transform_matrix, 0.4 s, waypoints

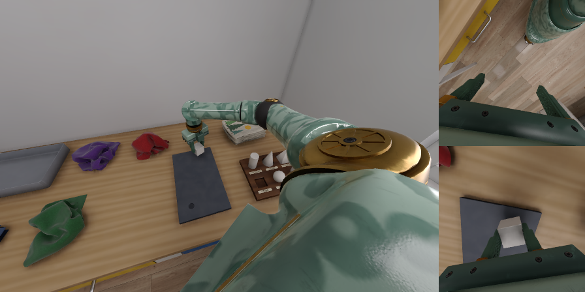R 531 -372 67, 1 0 -100, -14 -99 0, 41. L 297 380 194, -1 0 -100, -100 3 1, 110. Base. Head -49 46. Camera 118 -60 599, 46 -52 -72, -75 -66 0
right matrix: 0.990 -0.143 0.007 0.531 -0.143 -0.990 -0.003 -0.372 0.008 0.002 -1.000 0.067; gripper: 0.041
left matrix: -0.027 -1.000 -0.006 0.297 -1.000 0.027 0.001 0.380 -0.001 0.006 -1.000 0.194; gripper: 0.110
base: 0.000 0.000 0.000
head: -0.851 0.800

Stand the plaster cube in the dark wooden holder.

right matrix: 0.945 -0.327 0.002 0.384 -0.327 -0.945 -0.002 -0.361 0.003 0.001 -1.000 0.085; gripper: 0.033
left matrix: -0.027 -1.000 -0.006 0.296 -1.000 0.027 0.001 0.380 -0.001 0.006 -1.000 0.194
